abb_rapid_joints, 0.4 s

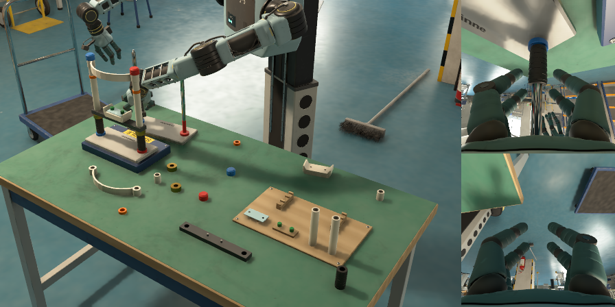R joints 95 61 -119 68 97 -91 78, 433 -495 908, -37 -10 -92, 29 -96 -1, 29, tips 18 -23 131, 19 23 131, -19 23 131, -19 -22 131. L joints 72 -8 -112 50 -46 37 20, 440 -206 823, -15 -67 -73, 98 -20 -2, 45, tips 19 30 131, 19 -31 131, -19 -26 130, -19 26 130. Torso joints 729. Base. Camera 1052 1641 1787, -41 -75 -52, -88 48 0
T_ROB_R: MoveAbsJ [95.4,60.9,-118.7,68.1,97.4,-91.0,78.2], vmax, fine, tool0;
T_ROB_R: g_MoveTo 29.4;
T_ROB_R: Set_thumb [18.3,-23.1,131.3];
T_ROB_R: Set_index [18.6,22.5,130.8];
T_ROB_R: Set_middle [-18.6,22.7,131.0];
T_ROB_R: Set_ring [-18.6,-22.4,130.7];
T_ROB_L: MoveAbsJ [71.5,-8.1,-112.3,50.4,-46.0,37.0,19.9], vmax, fine, tool0;
T_ROB_L: g_MoveTo 44.8;
T_ROB_L: Set_thumb [18.6,30.2,130.8];
T_ROB_L: Set_index [18.6,-30.8,131.1];
T_ROB_L: Set_middle [-18.6,-25.9,130.1];
T_ROB_L: Set_ring [-18.6,26.2,130.5];
Set_torso [728.5];
Set_base [0.0,0.0,0.0];

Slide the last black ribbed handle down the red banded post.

T_ROB_R: MoveAbsJ [95.4,61.0,-118.7,68.2,97.4,-91.0,78.2], vmax, fine, tool0;
T_ROB_R: g_MoveTo 29.6;
T_ROB_R: Set_index [18.6,22.6,130.8];
T_ROB_R: Set_middle [-18.6,23.0,131.0];
T_ROB_R: Set_ring [-18.6,-22.7,130.8];
T_ROB_L: MoveAbsJ [84.9,-2.9,-112.3,65.7,-45.9,36.5,31.6], vmax, fine, tool0;
T_ROB_L: g_MoveTo 44.0;
T_ROB_L: Set_thumb [18.6,30.1,130.5];
T_ROB_L: Set_index [18.6,-30.6,131.0];
T_ROB_L: Set_middle [-18.6,-29.9,131.1];
T_ROB_L: Set_ring [-18.6,30.2,130.5];
